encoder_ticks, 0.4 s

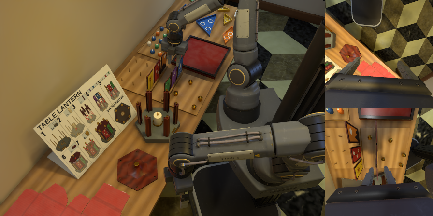R joints 53 4 17 115 -21 51 -81, 301 -426 1016, 0 2 -100, -84 54 1, 30. L joints -10 15 -2 96 -20 73 15, 435 222 1124, 0 0 -100, 0 100 0, 110. Torso joints 575. Base. Camera 556 573 1987, -12 -60 -79, -98 20 0
2648,2097,2245,3357,1803,2632,1126,30,1934,2217,2028,3141,1818,2880,2218,110,575,0,0,2048

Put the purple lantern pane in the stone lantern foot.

2671,2155,2207,3355,1767,2562,1156,30,1934,2217,2028,3142,1817,2880,2218,110,575,0,0,2048
